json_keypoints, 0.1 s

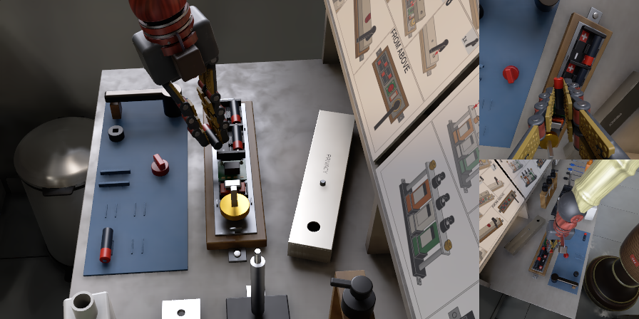R 589 -159 70, 18 -12 -98, 96 -18 20, 13. Camera 219 -725 707, 42 56 -72, 79 -62 -2
{"arm": {"points": [568.1, -144.0, 187.1, 573.6, -155.7, 66.7, 605.3, -161.6, 73.2]}}

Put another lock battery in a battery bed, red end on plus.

{"arm": {"points": [584.8, -137.0, 181.0, 596.1, -146.1, 61.2, 619.1, -158.6, 67.3]}}
